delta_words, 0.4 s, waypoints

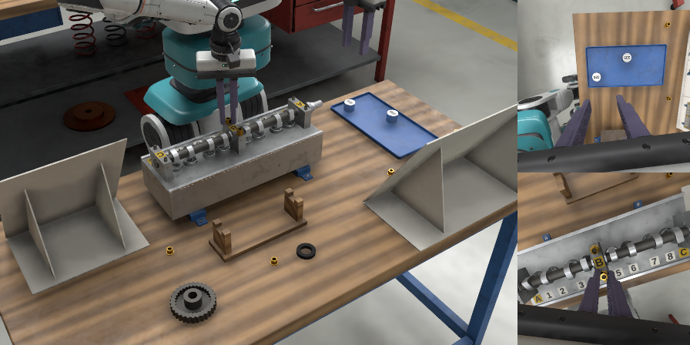R -72 829 1249, 0 100 0, -100 0 -10, 13. L 252 769 1497, 0 100 0, 64 0 -77, 50. Base. Camera 995, 0 62 78, 100 0 0

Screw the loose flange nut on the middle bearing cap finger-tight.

R left 1 near 1 cw 1 open 13 L right 0 B500500500
